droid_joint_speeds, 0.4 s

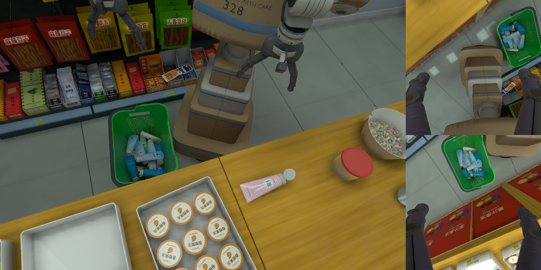R joints -30 146 45 93 -84 44 43, 389 -356 1059, 0 0 -100, 0 100 0, 126, tips 0 -74 146, 0 74 147. L joints 143 -7 -122 73 -70 58 -104, 403 71 1063, 0 0 -100, 0 -100 0, 126, tips 0 75 146, 0 -74 147. Torso joints 426. Camera 875 -59 1542, -47 0 -88, -22 97 12

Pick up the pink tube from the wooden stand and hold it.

[0.06, -0.12, -0.06, 0.04, 0.13, 0.04, 0.06, 0.14, 0.000, 0.030, 0.000, 0.000, -0.030, 0.000, -0.04, 0.11, -0.01, 0.10, 0.09, -0.14, -0.10, 0.14, 0.000, -0.030, 0.000, 0.000, 0.030, 0.000, -0.001]
